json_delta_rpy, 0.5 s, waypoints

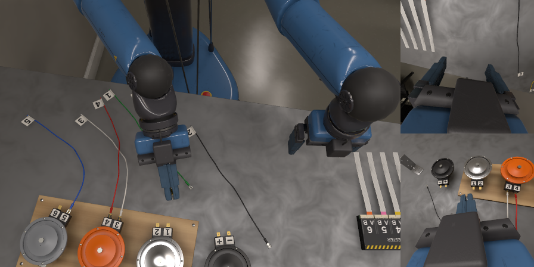R 634 81 98, 75 16 -65, 20 -98 -1, 4. L 542 366 115, 0 0 -100, 0 -100 0, 94. Camera 774 140 775, -36 -1 -93, -3 100 0

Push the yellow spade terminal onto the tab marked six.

{"right": {"position": {"x": -11.0, "y": -176.8, "z": 13.5}, "rotation": {"roll": -0.5, "pitch": -0.3, "yaw": -25.5}, "grip": 0.05}, "left": {"position": {"x": 0.3, "y": 0.0, "z": -0.2}}}
